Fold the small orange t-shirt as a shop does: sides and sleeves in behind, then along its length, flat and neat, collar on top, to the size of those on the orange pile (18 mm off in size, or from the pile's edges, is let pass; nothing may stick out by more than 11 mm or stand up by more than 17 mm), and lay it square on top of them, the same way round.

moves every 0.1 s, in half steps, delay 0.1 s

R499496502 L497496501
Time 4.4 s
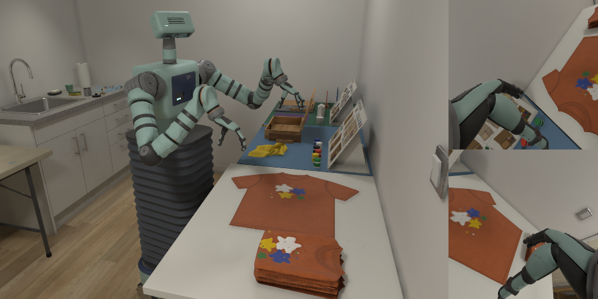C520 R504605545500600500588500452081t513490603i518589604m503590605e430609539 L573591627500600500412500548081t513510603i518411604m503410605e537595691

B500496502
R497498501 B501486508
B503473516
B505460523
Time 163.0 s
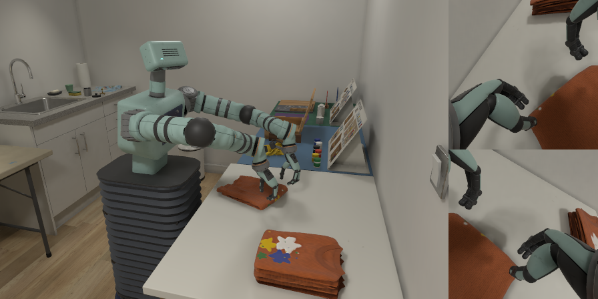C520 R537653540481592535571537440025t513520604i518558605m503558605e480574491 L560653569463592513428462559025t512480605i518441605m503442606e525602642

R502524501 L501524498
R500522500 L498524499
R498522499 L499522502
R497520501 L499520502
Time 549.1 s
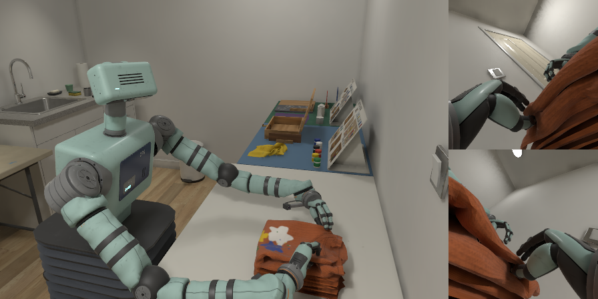C520 R556645436556558560539418542016t513524605i518552605m504553605e453644412 L573644468515558420489582557018t513477604i517445605m503448605e499633544

R494496499t499505500i500495500m500495500 L496494505t500496500i500504500m500505500
R495496497t500505500i500494500m500495500 L496494505t500496500i500504500m500505500
Rt500506500i500494500m500495500 Lt500495500i500504500m500505500
R496496500t500506500i500494499m500495500 L496496503t500495500i500504500m500505500
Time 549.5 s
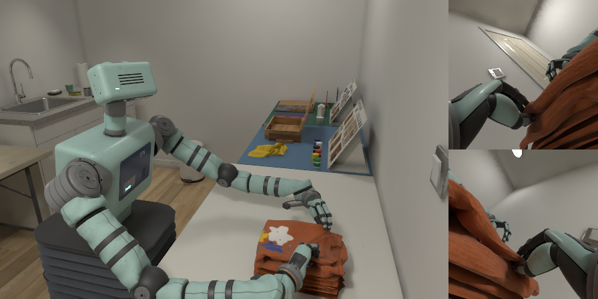C520 R555645435556558560539418542005t513529605i518547606m504547605e452644412 L573644469515558420489582557008t513473605i517450605m503454605e498634544

Rt500507499i500493498m500494499 Lt500495500i500504500m500505500
R497498501t500506499m500493499 L496496503t500495500i500504500m500506500
Rt500508498i499496499m500497499 Lt500494499i500505500
Rt501514495i498493497m500496497 Lt500493500i500506500
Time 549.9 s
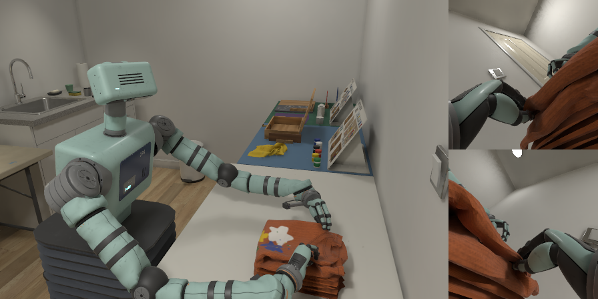C520 R555645435556558560539418542001t513529606i519543606m503544607e452644412 L572644469515558420489582557001t513470605i517453606m503458607e498634544

Rt502520493i498489496m501494496 Lt500496499i500507498
Rt502521493i499488495m501493496 Lt500493498i500504499
Rt502520493i499488495 Lt500486496i500507498m501506497
Lt501480494i499509497m501507496
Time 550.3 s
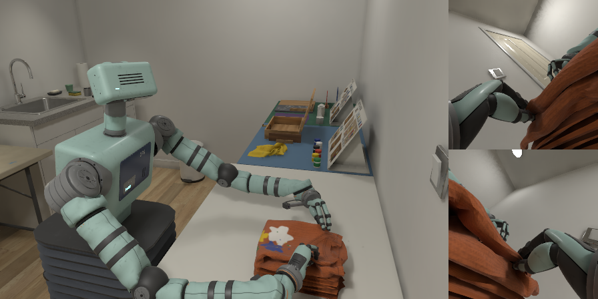C520 R555645435556558560539418542000t513530606i519543606m504544606e452644412 L573644469515558420489582557001t513472606i518458606m503459607e498634544

Lt501477492i499511495m501508495
Rm500492496
hold
hold
hold
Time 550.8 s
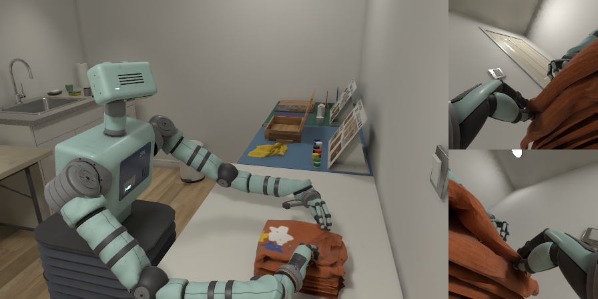C520 R555645435556558560539418542000t513531606i520542606m504544606e452644412 L573644469515558420489582557000t514470606i520457606m503458607e498634544

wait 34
R497490501 L497490501
R496484498 L497484501
R496484498 L497484501
R498486499 L497486501
